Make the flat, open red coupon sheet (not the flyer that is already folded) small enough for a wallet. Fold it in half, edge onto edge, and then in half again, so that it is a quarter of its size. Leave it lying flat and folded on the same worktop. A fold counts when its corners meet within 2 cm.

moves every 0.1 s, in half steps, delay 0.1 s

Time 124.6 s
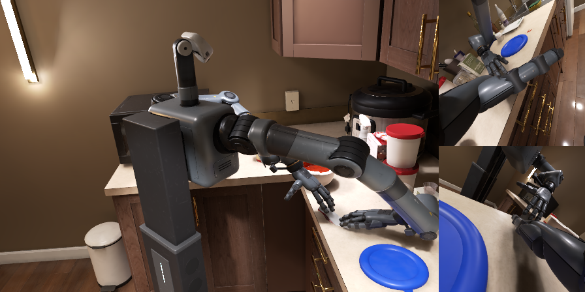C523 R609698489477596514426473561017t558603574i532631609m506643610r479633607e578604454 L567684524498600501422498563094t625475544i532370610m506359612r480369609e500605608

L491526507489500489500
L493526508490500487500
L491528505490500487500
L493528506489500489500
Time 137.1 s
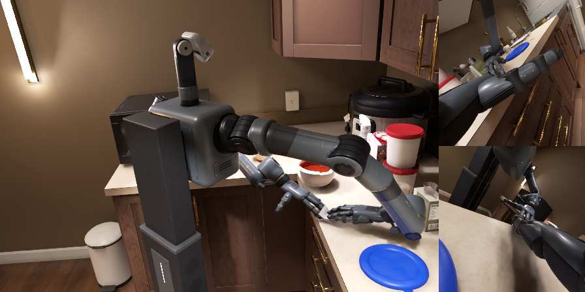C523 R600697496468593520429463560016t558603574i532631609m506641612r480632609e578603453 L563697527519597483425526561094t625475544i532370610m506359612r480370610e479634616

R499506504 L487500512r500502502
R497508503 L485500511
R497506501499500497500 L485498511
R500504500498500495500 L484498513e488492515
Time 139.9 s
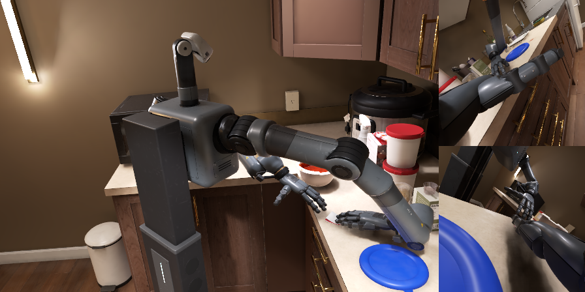C523 R605700491473594523438465570017t558603574i532631608m506642611r480631610e576604451 L562690527514598487424520562094t625475544i532370610m506359612r480369609e485624618

Rr501494504 L520496487
R498506499r500501498
Rr499506494
Rr499506494
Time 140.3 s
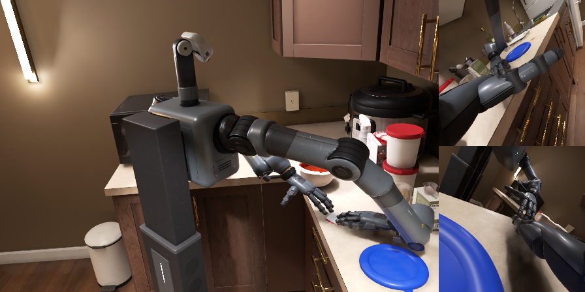C523 R605700491473593524438465570017t558603574i532631608m506642611r480632610e576604451 L567689524513598488424517562094t625475544i532370610m506359612r480369609e490621614

Rr500502497 L500500500
Rr500496503
Rr501495504 L503508499
L507520498497500497500
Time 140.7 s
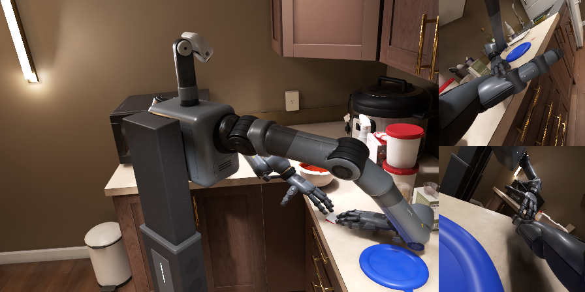C523 R605700491473594523438465570017t558603574i532632608m506643610r479636605e576604451 L567689524513598488424518562094t625475544i532370610m506359612r480369609e490621614

Rr500498502 L508524497
Rr500497503 L505522498497500497500
Rr501495504 L503522499
Rr501494505 L501518498
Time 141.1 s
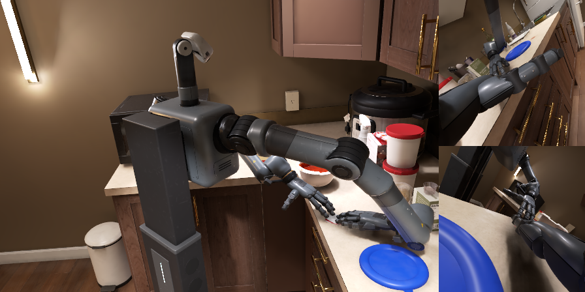C523 R605700491473594523438465570017t558603574i532632608m506643610r479633608e576604451 L568694524515598486424520562094t625475544i532370610m506359612r480369609e488626613

R500500500r501493505 L500512500
R500492500r501493504
R503488499496498499500r500496502
R505486498496496499500r500498500
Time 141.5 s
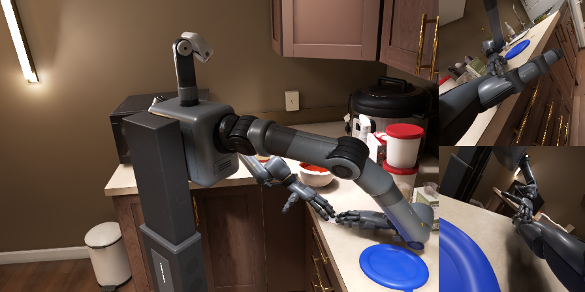C523 R605699491473594523438465570016t558603574i532631609m506642611r480630610e576603451 L568696524515598486424521562094t625475544i532370610m506358612r480369609e488629612

R511488500498486499500r500502498
R517490500498476499500r500503498
R514500501498480499500r500503498 L502502501
R509510499498490499500
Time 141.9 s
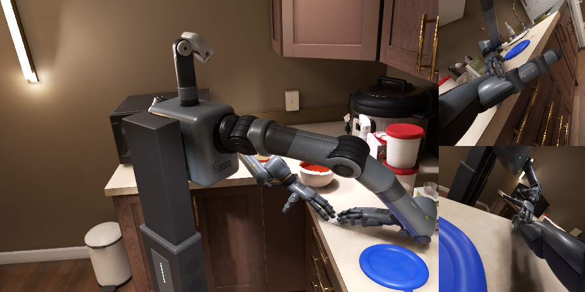C523 R607696491472594519431467564016t558603574i532630609m506641612r480629610e578603453 L568696523515598486424521562095t625475544i532370610m506358611r480369609e488629612

R503516499498496499500
R500518500
R500518500
R500518500
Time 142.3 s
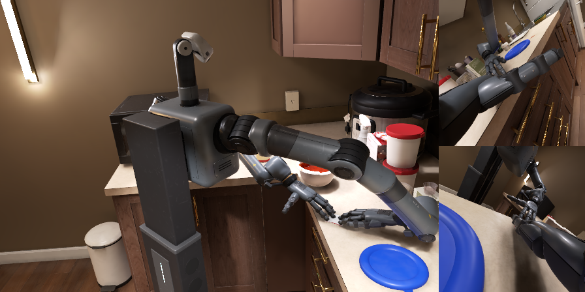C523 R608698491472594516428468561016t558603574i532630609m506641612r480631609e579607456 L568696524515598486424521562095t625475544i532370610m506358611r480369609e488629612

Rr500499502
R498512499r500496504
Rr501494506
Rr501491507
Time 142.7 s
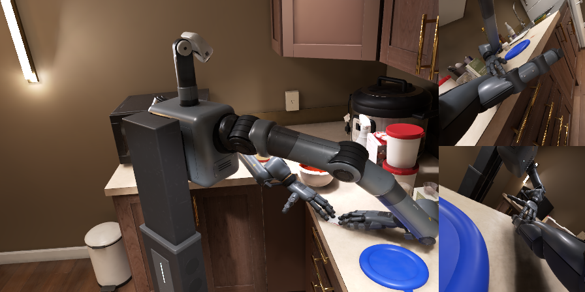C523 R608700491471594518428466561018t558603574i532632608m506644610r479633608e579609456 L568696524516598486424521562094t625475544i532370610m506358611r480369609e488629612

Rr501489508
R498506499495498496500r501489507
R498498499r501491506
R501494498r501494503
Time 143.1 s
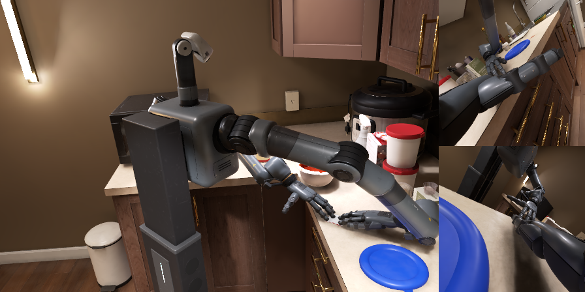C523 R608699491471594519428465560018t558603574i532632608m506643610r480631610e579609456 L568696524516598486424521562094t625475544i532370610m506358611r480369609e488629612

R501490498r500497501
R501484498r500499499
R501482498r500502498
R503478499497500497500r500503498
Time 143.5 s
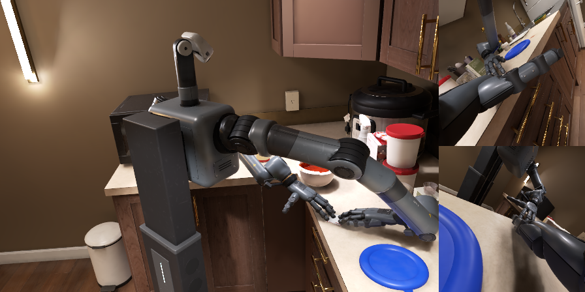C523 R608697491472594517427467561016t558603574i532630609m506641612r480627611e579605455 L568696524515598486424521562095t625475544i532370610m506358611r480369609e488629612

R505474498496500494500r500503499
R509468495494500493500 L500498500
R512462492493500491500 L500492500
R513458490491498486500 L500486500
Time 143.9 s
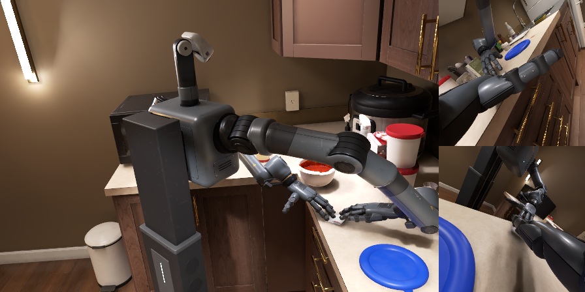C523 R609692490475596515427471561016t558603574i532630609m506641612r480631609e578600452 L568696524515598485424521562095t625475544i532370610m506358611r480369609e488629612

R515458489488498482500 L500484500
R515462489487500484500 L497486501
R513466490488500487500 L497486503
R509478495493500491500 L493480506503500503500
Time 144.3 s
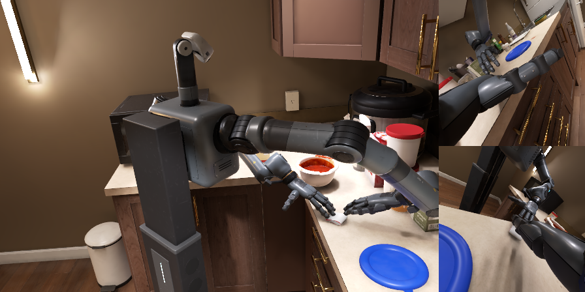C523 R613683487487599505423487563016t558603574i532630609m506641612r480631609e575590449 L568693524515598486424521562094t625475544i532370610m506359612r480369609e488627613

L487474510504500506500
R501500498 L483470515506500507500
L480468518508500507500
L474466522510500513500
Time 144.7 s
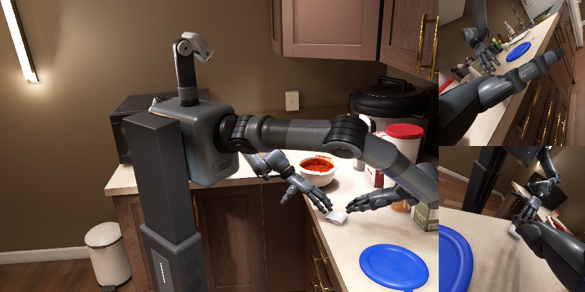C523 R614680486491600502423492563016t558603574i532630609m506641612r480631609e574587447 L566689525512598488424517562094t625475544i532370610m506359612r480369609e489620616

L468466526513500516500e513422516
L471470523512500513500e511428511
R500500500 L478478517509500510500
L487488512506500507500
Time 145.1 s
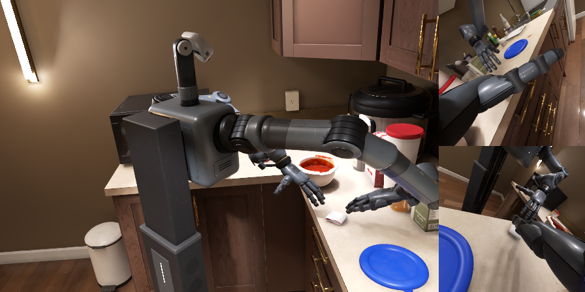C523 R614680486491600502423492563016t558603574i532630609m506641612r480631609e574587448 L560682531504600496423505563094t625475544i532370610m506359612r480369609e491606619

hold
L497498501
hold
L500500500
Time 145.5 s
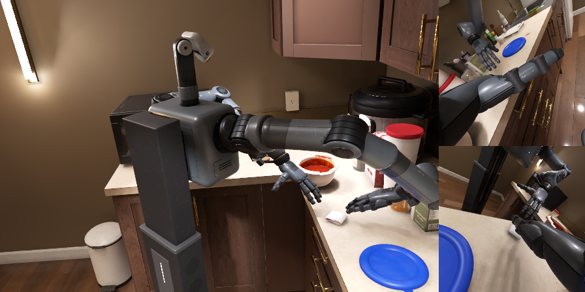C523 R614680486491600502423492563016t558603574i532630609m506641612r480631609e574587448 L557679533500600500423500563094t625475544i532370610m506359612r480369609e491602620

Lt498504507i500502501
Lt487519533i499508506m500507504r500503502
Lt464530555i498514509m500515508r501510506
Lt437530560i498516510m500526511r501514508
Lt413519544i498515508m500525508r502518509
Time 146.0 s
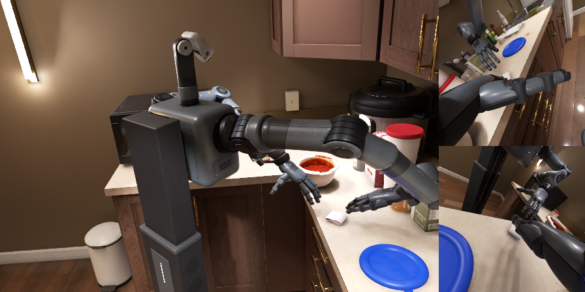C523 R614680486491600502423492563016t558603574i532630609m506641612r480631609e574587448 L557679533500600500423500563096t611494578i531378615m506367617r480373612e491602620

Lt428508522i499510505m500517504r501515506
hold
hold
R503486497499498497500 L492482503
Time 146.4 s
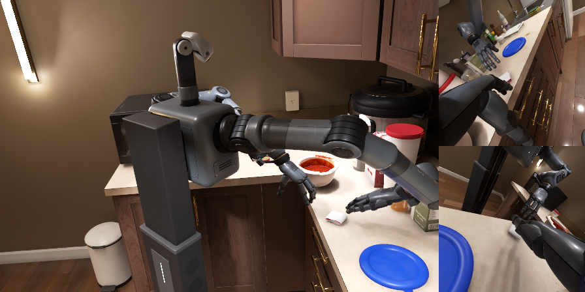C523 R614680486491600502423492563016t558603574i532630609m506641612r480631609e574587448 L557679533500600499423500563096t521513622i529394624m506392625r482392621e491602620

R506468490497498497500 L486466509
R508452486495500496500 L479452515
R511444483496500494500 L474444518
R514440482496500494500 L477450515
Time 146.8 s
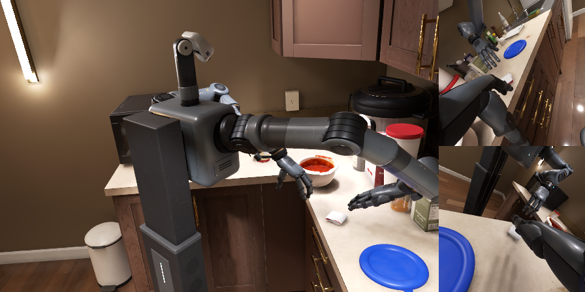C523 R616674484493600500422495563016t558603574i532630609m506641612r480631609e572584446 L555673535500600499423500563096t517513622i529396624m506392625r482393621e489597623

R513444484496500494500 L484466509
R510458487497500497500 L492482503
R508470490499500497500
R504486495498500499500
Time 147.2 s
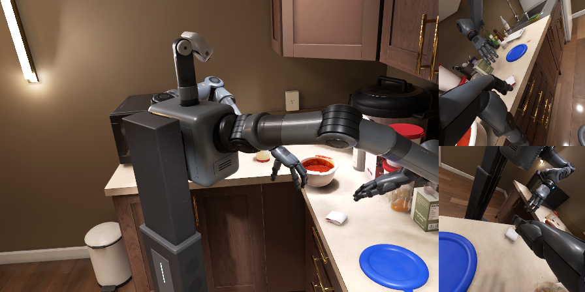C523 R618662480498600498422500563016t558603574i532630609m506641612r480631609e569578444 L551665537500600499423500563096t517513622i529396624m506392625r482393621e486591626

R501496498
hold
hold
Rt503498501i500499501
Rt519481512i499493506m500495504r500498501
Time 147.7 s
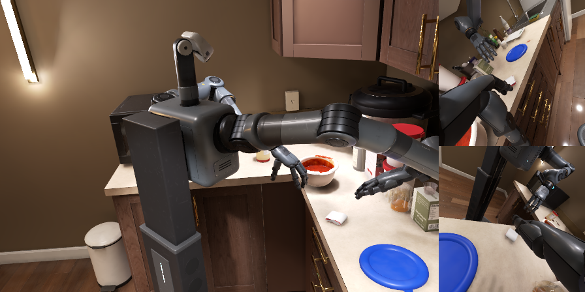C523 R619660480498600497422500563016t558603574i532630609m506641612r480631609e568578444 L551665537500600500423500563096t517513622i529396624m506392625r482393621e486591626

Rt521453530i498485510m500484509r501492505
Rt499425543i498481511m500475511r502484509
Rt456412538i498483508m500474508r502483508
Rt442429519m500483504r502485506
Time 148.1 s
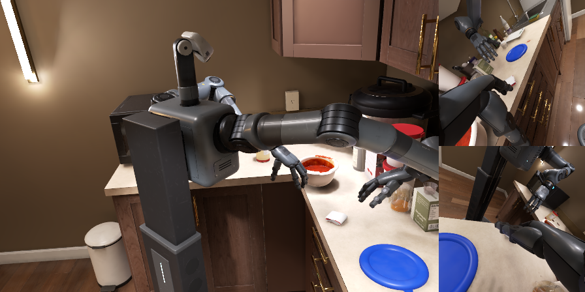C523 R619660480498600497422500563045t578559604i530616619m506625621r480622615e568578444 L551665537500600500423500563096t517513622i529396624m506392625r482393621e486591626

Rt460463504m500492501
Rt484482497i500499501
Rt491493497m500499500
hold
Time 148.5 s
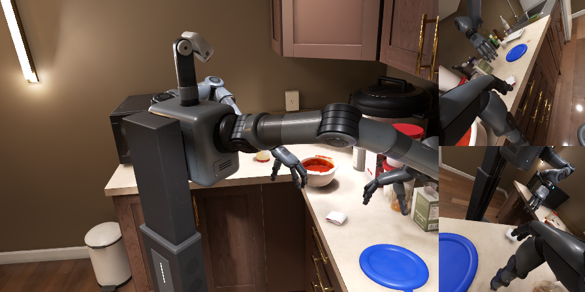C523 R619660480498600497422500563096t524491624i529606623m506608624r482608621e568578444 L551665537500600500423500563096t517513622i529396624m506392625r482393621e486591626

hold
Rt498500500
hold
hold
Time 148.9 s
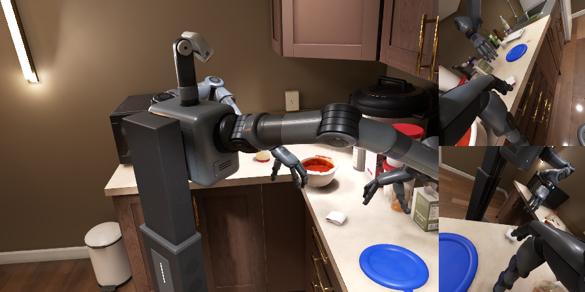C523 R619660480498600497422500563096t517487621i529606623m506607624r482607621e568578444 L551665537500600500423500563096t517513622i529396624m506392625r482393621e486591626

hold
hold
hold
hold
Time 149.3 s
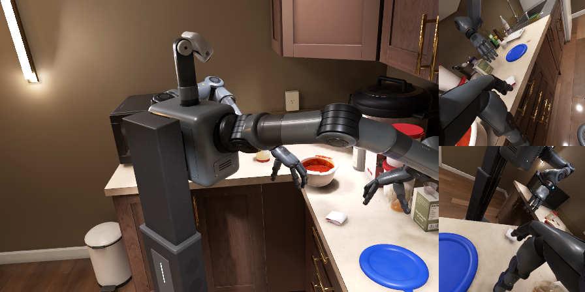C523 R619660480498600497422500563096t517487622i529606624m506607624r482607621e568578444 L551665537500600500423500563096t517513622i529396624m506392625r482393621e486591626

hold
hold
hold
hold
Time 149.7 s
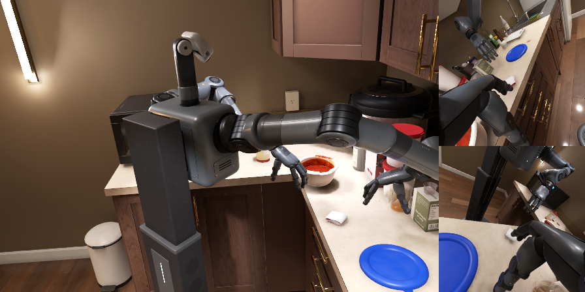C523 R619660480498600497422500563096t517487622i529606624m506607624r482607621e568578444 L551665537500600500423500563096t517513622i529396624m506392625r482393621e486591626

done
